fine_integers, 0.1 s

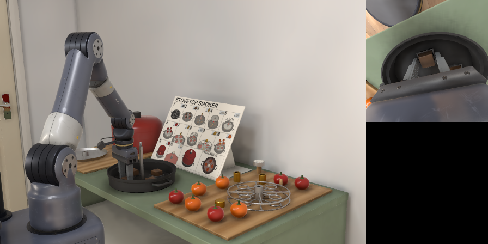R 424 205 27, 1 0 -100, 6 100 0, 44. Base. Camera -413 -1142 562, 62 75 -20, 77 -64 -3
42388,20548,2702,874,31353,32,4411,0,0,0

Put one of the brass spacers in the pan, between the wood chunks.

42396,20555,4334,875,31346,45,4411,4,-20,0
